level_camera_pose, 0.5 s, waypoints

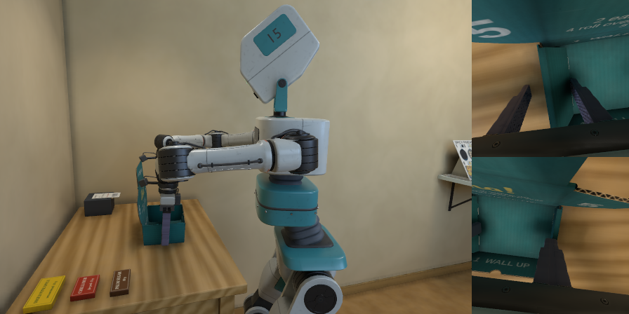R -293 381 1129, -1 100 0, -23 -1 97, 0. L -242 442 933, -7 100 -2, -23 0 97, 71. Base. Camera 468, 0 16 99, 100 -2 0
R427595532499600500477499597000 L440610483493600498477500597071 B500500500

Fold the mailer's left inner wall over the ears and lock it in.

R427597532500600500477500597000 L439611483493600498476500597001
